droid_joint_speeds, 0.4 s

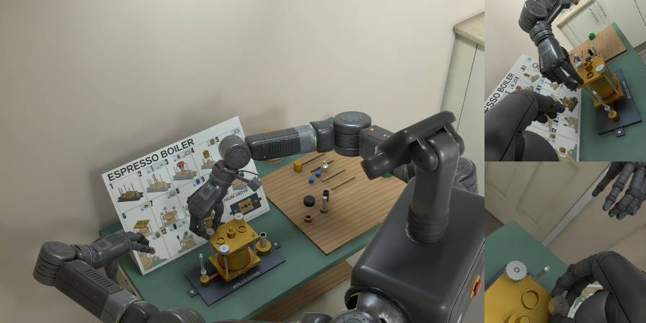R joints 77 28 -77 79 93 -58 -28, 544 -30 152, 1 3 -100, 29 96 3, 13, tips 14 32 124, 27 61 125, 7 60 124, -10 41 60, -21 40 54. L joints 78 22 -45 31 103 -98 -87, 597 194 208, -4 -28 -96, 10 95 -28, 96, tips 15 12 123, 21 -106 124, 4 -106 125, -13 -107 122, -28 -104 102. Torso joints 291. Base. Camera -147 727 1281, 45 -60 -66, -83 -56 -6

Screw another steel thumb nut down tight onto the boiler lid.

[0.01, 0.08, -0.06, 0.20, -0.30, 0.15, 0.58, 1.00, -0.003, -0.032, 0.023, 0.001, 0.016, 0.009, 0.000, 0.017, 0.012, -0.002, 0.003, -0.005, 0.000, 0.001, -0.003, 0.00, 0.00, 0.00, -0.01, 0.00, 0.00, -0.01, 0.00, 0.000, 0.000, 0.000, 0.000, 0.000, 0.000, 0.000, 0.000, 0.000, 0.000, 0.000, 0.000, 0.000, 0.000, 0.000, 0.000, 0.000, 0.000, 0.000]
